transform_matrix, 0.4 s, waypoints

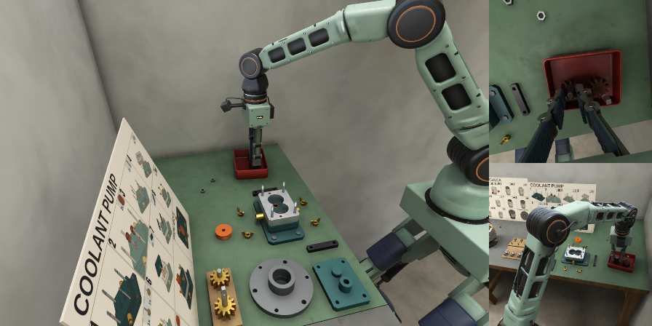R 487 -305 57, 0 0 -100, -1 -100 0, 22. Base. Camera 687 426 522, -19 -82 -54, -97 23 -2
matrix: 1.000 -0.010 0.000 0.487 -0.010 -1.000 -0.003 -0.305 0.000 0.003 -1.000 0.057; gripper: 0.022
base: 0.000 0.000 0.000

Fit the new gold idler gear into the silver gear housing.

matrix: 1.000 -0.010 0.000 0.487 -0.010 -1.000 -0.004 -0.305 0.000 0.004 -1.000 0.067
